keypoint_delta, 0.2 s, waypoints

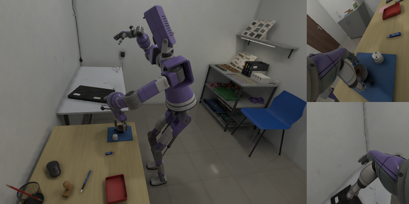R -295 292 1552, -70 67 -23, -50 -23 84, 96, tips 15 -12 123, 21 106 124, 4 106 125, -13 107 122. L -170 801 974, 1 100 0, -86 1 52, 71, tips 15 -3 124, 24 -90 125, 6 -90 125, -10 -40 66. Base. Camera 847, 5 50 87, 100 -10 0

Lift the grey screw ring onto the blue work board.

R500499499499501501499501501 L500500503521500486479500510t500486500i500513500m500513500r500500500 B500500500
